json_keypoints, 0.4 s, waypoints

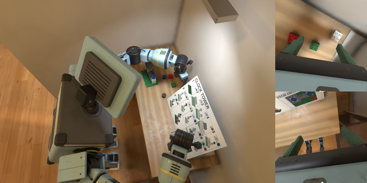R 500 -210 204, 0 0 -100, 0 -100 0, 110. L 681 280 78, 17 0 -99, 25 -97 5, 94. Base. Camera 315 -363 1116, 4 49 -87, 99 -13 -3
{"right": {"points": [499.7, -210.0, 323.6, 499.6, -144.6, 203.8, 499.7, -274.6, 203.4]}, "left": {"points": [660.6, 280.3, 196.7, 695.4, 225.0, 81.1, 666.5, 334.8, 75.8]}, "base": [0.0, 0.0, 0.000]}

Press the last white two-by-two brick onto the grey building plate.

{"right": {"points": [499.7, -210.0, 323.5, 499.6, -144.6, 203.8, 499.7, -274.6, 203.3]}, "left": {"points": [693.2, 252.7, 166.1, 716.0, 195.7, 48.4, 719.2, 309.3, 48.9]}, "base": [-0.2, 0.2, 0.000]}
